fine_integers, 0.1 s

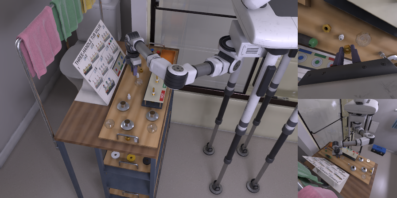R 723 -98 73, 0 0 -100, -40 92 0, 21. Camera 663 1103 1096, -2 -69 -72, -100 1 2
72275,-9782,7326,-6387,30746,-3,2148

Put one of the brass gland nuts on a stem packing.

67442,-10568,10126,-6400,30793,31,1564
